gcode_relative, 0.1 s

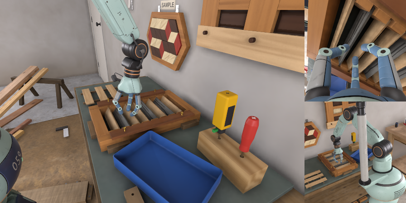R 446 128 836, -19 0 -98, 98 -1 -19, 34, tips 0 -25 147, 22 12 147, -22 13 147. Base. Camera 268 -468 1207, 39 79 -47, 90 -44 0

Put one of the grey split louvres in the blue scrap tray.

G91 G1 X-4.1 Y0.1 Z-5.9 A0.0 B0.0 C0.0 S33.5
